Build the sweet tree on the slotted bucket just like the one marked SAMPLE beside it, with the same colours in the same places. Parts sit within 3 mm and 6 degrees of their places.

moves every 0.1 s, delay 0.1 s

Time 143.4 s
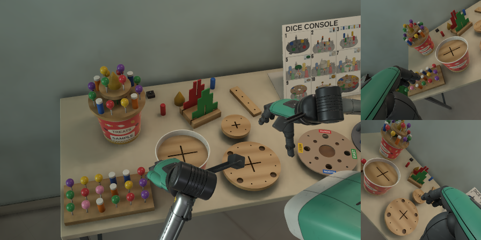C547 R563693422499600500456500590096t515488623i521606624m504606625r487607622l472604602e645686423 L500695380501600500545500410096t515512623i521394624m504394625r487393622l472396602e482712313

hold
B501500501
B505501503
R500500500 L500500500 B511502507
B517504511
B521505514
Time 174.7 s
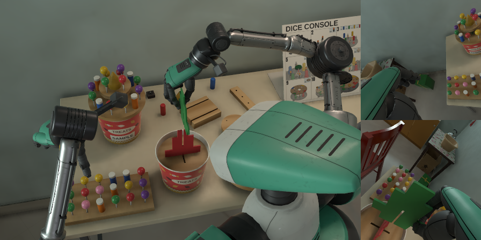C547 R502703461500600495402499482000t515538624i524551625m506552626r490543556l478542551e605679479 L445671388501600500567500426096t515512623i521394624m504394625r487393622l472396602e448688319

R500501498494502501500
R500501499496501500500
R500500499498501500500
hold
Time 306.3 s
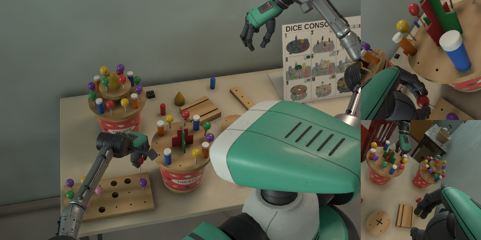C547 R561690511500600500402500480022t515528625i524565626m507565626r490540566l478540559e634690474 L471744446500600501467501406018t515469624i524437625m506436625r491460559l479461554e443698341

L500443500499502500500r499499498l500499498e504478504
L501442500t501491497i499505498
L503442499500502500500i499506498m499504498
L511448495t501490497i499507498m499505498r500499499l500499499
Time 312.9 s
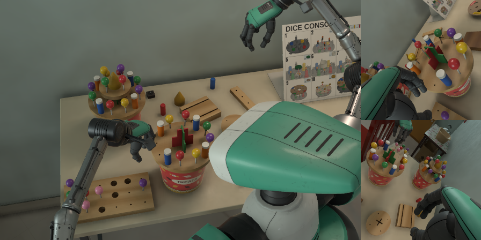C547 R561690511500600500402500480022t515528625i524565626m507565626r490540566l478540559e634690474 L471726433505600500459502409032t515476624i524430625m506429625r490460566l478461559e444696331

L451526501
L451525502500500502500
L450525502
L450525502
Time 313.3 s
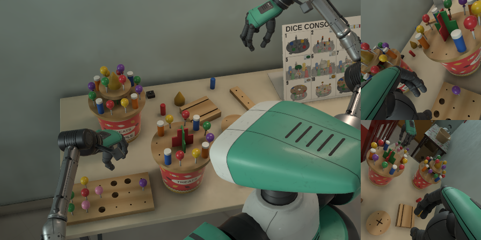C547 R561690511500600500402500480022t515528625i524565626m507565626r490540566l478540559e634690474 L451736433503600499459501409032t515476624i524430625m506429625r490460566l478461559e443701331

L450525501501500502500e499506506
L451524502
L454522502
L460521501500500501500
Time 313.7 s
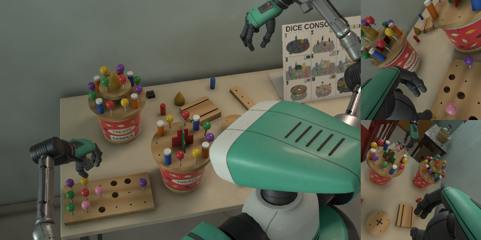C547 R561690511500600500402500480022t515528625i524565626m507565626r490540566l478540559e634690474 L431746434502600500459501409032t515476624i524430625m506429625r490460566l478461559e443704335

L466517501
L473513501
L482508501
L492504500
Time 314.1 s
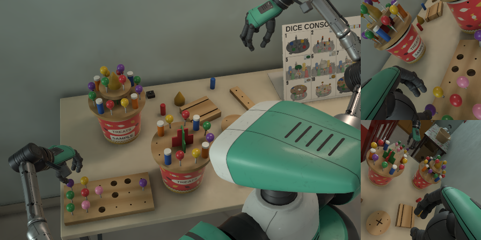C547 R561690511500600500402500480022t515528625i524565626m507565626r490540566l478540559e634690474 L418753434501600500459500409032t515476624i524430625m506429625r490460566l478461559e443707340

hold
L500499500500500501500
L500499500
L501501500
